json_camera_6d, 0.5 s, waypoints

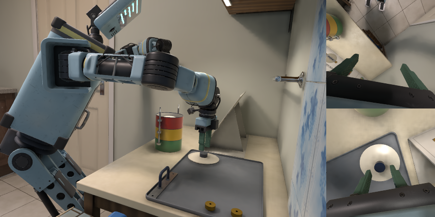R 169 152 898, -5 99 16, 56 -10 82, 48. L -5 -157 1296, -4 99 16, -22 -16 96, 110. Base. Camera 346, 4 -99 -16
{"right": {"position": [0.169, 0.152, 0.898], "rotation": [-0.825, -0.126, 0.550, 0.563, -0.103, 0.820], "gripper": 0.048}, "left": {"position": [-0.005, -0.157, 1.296], "rotation": [-0.974, -0.006, -0.225, -0.221, -0.164, 0.961], "gripper": 0.110}, "base": [0.000, 0.000, 0.000]}

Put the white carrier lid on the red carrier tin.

{"right": {"position": [0.167, 0.185, 0.901], "rotation": [-0.825, -0.131, 0.550, 0.562, -0.095, 0.821], "gripper": 0.045}, "left": {"position": [-0.005, -0.157, 1.296], "rotation": [-0.974, -0.006, -0.225, -0.221, -0.165, 0.961], "gripper": 0.110}, "base": [0.000, 0.000, 0.000]}
